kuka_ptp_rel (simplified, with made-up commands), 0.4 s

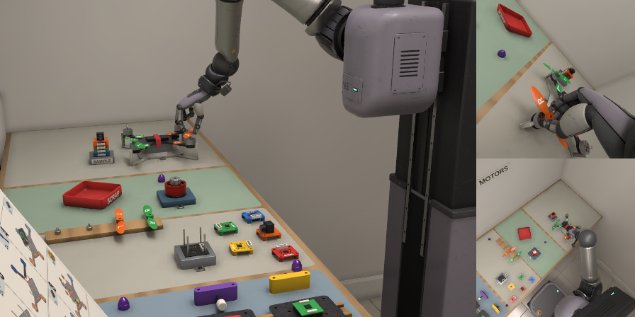R joints 134 20 -45 119 121 -41 -140, 371 -429 79, 0 0 -100, 97 -25 0, 8, tips 12 28 104, 20 49 105, 5 48 105, -9 36 47. Torso joints 799. Base. Camera 725 1150 523, -28 -91 -31, -95 30 -1

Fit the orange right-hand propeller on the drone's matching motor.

PTP_REL {A1 -0.32, A2 0.06, A3 0.20, A4 -0.12, A5 0.32, A6 -0.07, A7 -0.18}
GRIP(0.0)
